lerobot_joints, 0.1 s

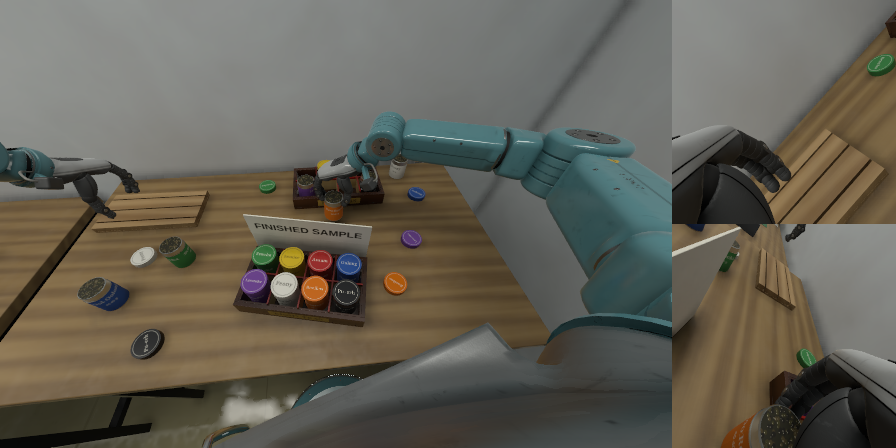R joints 81 49 -83 100 74 -50 8, 537 -165 94, 0 0 -100, 70 71 0, 46, tips 15 16 124, 21 76 125, 4 77 125. L joints 94 46 -90 65 91 -50 -4, 658 316 143, 0 0 -100, -92 38 0, 65, tips 15 -7 125, 22 -87 125, 4 -86 125. Torso joints 307. Base. Head -20 51. Camera 140 -26 516, 58 -22 -78, -35 -94 0
{"right_j1.pos": 81.5, "right_j2.pos": 48.8, "right_j3.pos": -83.1, "right_j4.pos": 100.4, "right_j5.pos": 74.2, "right_j6.pos": -50.0, "right_j7.pos": 7.6, "right_grip.pos": 48, "right_thumb_x.pos": 15.2, "right_thumb_y.pos": 15.7, "right_thumb_z.pos": 124.3, "right_index_x.pos": 20.8, "right_index_y.pos": 76.3, "right_index_z.pos": 125.2, "right_middle_x.pos": 3.7, "right_middle_y.pos": 76.6, "right_middle_z.pos": 124.9, "left_j1.pos": 94.0, "left_j2.pos": 45.8, "left_j3.pos": -89.8, "left_j4.pos": 65.5, "left_j5.pos": 91.3, "left_j6.pos": -50.2, "left_j7.pos": -3.6, "left_grip.pos": 67, "left_thumb_x.pos": 15.3, "left_thumb_y.pos": -6.8, "left_thumb_z.pos": 124.5, "left_index_x.pos": 21.6, "left_index_y.pos": -86.7, "left_index_z.pos": 125.5, "left_middle_x.pos": 4.2, "left_middle_y.pos": -86.0, "left_middle_z.pos": 125.3, "t1.pos": 306.8, "forward.pos": 0.0, "left.pos": 0.0, "turn_left.pos": 0.0, "pan.pos": -20.2, "tilt.pos": 51.5}

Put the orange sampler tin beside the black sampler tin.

{"right_j1.pos": 81.9, "right_j2.pos": 48.8, "right_j3.pos": -82.8, "right_j4.pos": 100.6, "right_j5.pos": 74.7, "right_j6.pos": -50.7, "right_j7.pos": 7.5, "right_grip.pos": 32, "right_thumb_x.pos": 15.2, "right_thumb_y.pos": 24.4, "right_thumb_z.pos": 123.2, "right_index_x.pos": 21.0, "right_index_y.pos": 71.3, "right_index_z.pos": 124.3, "right_middle_x.pos": 3.8, "right_middle_y.pos": 74.5, "right_middle_z.pos": 125.0, "left_j1.pos": 94.0, "left_j2.pos": 45.8, "left_j3.pos": -89.8, "left_j4.pos": 65.4, "left_j5.pos": 91.3, "left_j6.pos": -50.2, "left_j7.pos": -3.6, "left_grip.pos": 67, "left_thumb_x.pos": 15.3, "left_thumb_y.pos": -6.9, "left_thumb_z.pos": 124.6, "left_index_x.pos": 21.5, "left_index_y.pos": -86.7, "left_index_z.pos": 125.5, "left_middle_x.pos": 4.3, "left_middle_y.pos": -86.1, "left_middle_z.pos": 125.3, "t1.pos": 306.8, "forward.pos": 0.0, "left.pos": -0.2, "turn_left.pos": 0.0, "pan.pos": -20.2, "tilt.pos": 51.5}
